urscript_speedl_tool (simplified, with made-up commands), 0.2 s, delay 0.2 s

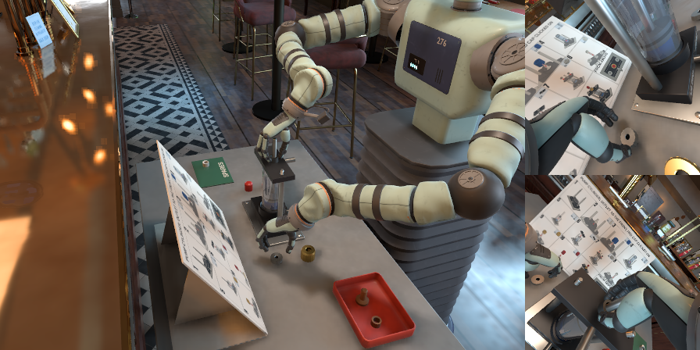R 36 535 872, 1 100 0, -96 0 -29, 17, tips 13 25 104, 20 54 105, 5 55 105. L 45 702 717, 0 100 0, 98 0 -21, 41, tips 12 -12 104, 20 -66 105, 6 -66 106. Base. Camera 750, 1 56 83, 100 -1 0

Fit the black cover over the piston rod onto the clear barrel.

right: speedl(in_tool([0.000, 0.000, 0.000, 0.00, 0.00, 0.00]), a=5)
right: rq_move(248)
right: set_thumb([0.000, 0.000, 0.000])
right: set_index([0.000, 0.000, 0.000])
right: set_middle([0.000, 0.000, 0.000])
left: speedl(in_tool([0.000, 0.000, 0.000, 0.00, 0.00, 0.00]), a=5)
left: rq_move(125)
left: set_thumb([0.000, 0.000, 0.000])
left: set_index([0.000, 0.000, 0.000])
left: set_middle([0.000, 0.000, 0.000])
set_base([0.000, 0.000, 0.00])
